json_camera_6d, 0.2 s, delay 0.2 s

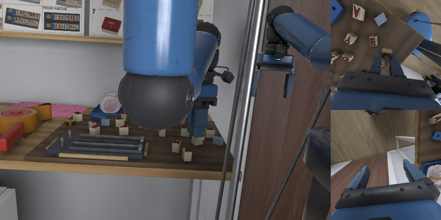R 326 -52 868, -6 97 25, -100 -7 4, 94. L 77 50 698, -5 96 26, 34 27 -90, 25. Base. Camera 288, 6 -97 -25
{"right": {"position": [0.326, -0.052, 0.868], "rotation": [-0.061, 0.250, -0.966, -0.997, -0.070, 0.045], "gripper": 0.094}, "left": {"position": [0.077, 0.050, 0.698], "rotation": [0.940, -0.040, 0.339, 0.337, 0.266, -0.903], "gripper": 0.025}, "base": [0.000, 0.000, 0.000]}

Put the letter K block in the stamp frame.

{"right": {"position": [0.326, -0.052, 0.868], "rotation": [-0.061, 0.250, -0.966, -0.997, -0.070, 0.045], "gripper": 0.094}, "left": {"position": [0.020, 0.030, 0.698], "rotation": [0.975, -0.002, 0.224, 0.216, 0.268, -0.939], "gripper": 0.012}, "base": [0.000, 0.000, 0.000]}
